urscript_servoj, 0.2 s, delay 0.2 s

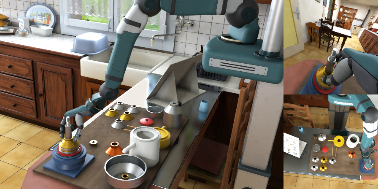R joints -31 81 84 -29 41, 580 349 133, 1 47 -88, 100 -2 0, 28, tips 15 17 124, 15 76 125, 6 44 74. Torso joints 980. Camera -49 1162 750, 35 -85 -39, -91 -40 6
servoj([-0.5367, 1.4063, 1.4664, -0.5136, 0.7230])
rq_move(182)
set_thumb([0.015, 0.017, 0.124])
set_index([0.015, 0.076, 0.125])
set_middle([0.006, 0.044, 0.074])
set_torso([0.980])

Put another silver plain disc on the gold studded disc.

servoj([-0.5372, 1.2365, 1.6107, -0.4881, 0.7234])
rq_move(158)
set_thumb([0.015, 0.011, 0.124])
set_index([0.015, 0.082, 0.125])
set_middle([0.007, 0.044, 0.074])
